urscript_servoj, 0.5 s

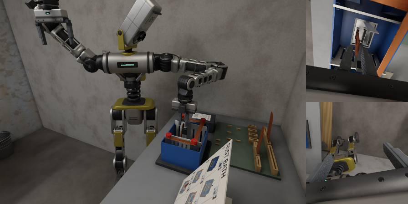R joints -9 138 49 91 -37 112 -141, 314 -255 564, 0 0 -100, 0 -100 0, 110. L joints 64 75 -70 125 -97 90 25, 342 296 177, -1 -1 -100, 41 91 -2, 19. Torso joints 471. Base. Camera 1059 177 601, -92 -4 -39, -3 100 -2
servoj([-0.1646, 2.4146, 0.8531, 1.5960, -0.6394, 1.9464, -2.4674]) # right
rq_move(0) # right
servoj([1.1218, 1.3011, -1.2197, 2.1813, -1.6986, 1.5634, 0.4422]) # left
rq_move(210) # left
set_torso([0.471])
set_base([0.000, 0.000, 0.0000])

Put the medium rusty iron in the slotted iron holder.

servoj([-0.1647, 2.4156, 0.8534, 1.5957, -0.6389, 1.9463, -2.4670]) # right
servoj([1.1992, 1.4162, -1.1218, 2.0948, -1.5621, 1.6667, 0.2499]) # left
rq_move(194) # left
